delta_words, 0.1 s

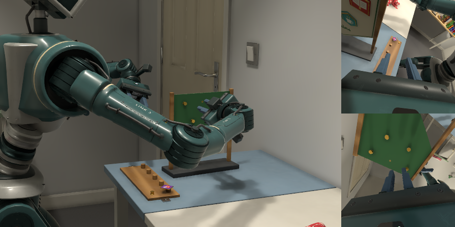R 110 289 1548, -44 0 90, -69 65 -34, 21. L -99 318 1614, 25 55 -80, -83 -31 -47, 43. Base. Camera 522, 0 20 98, 100 -1 0

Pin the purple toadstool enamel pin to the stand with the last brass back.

R right 3 near 1 L right 2 down 18 near 54 tipaway 9 ccw 1 tipleft 7 B500500500
